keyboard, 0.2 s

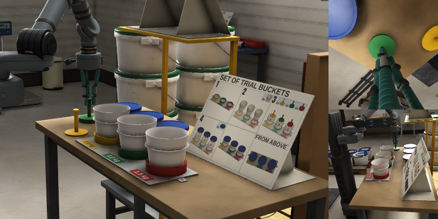R -295 523 2170, 0 100 0, 45 0 -89, 21. Base. Camera 606, 1 25 97, 100 -2 0

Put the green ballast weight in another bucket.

> d1 r17 s2 x21
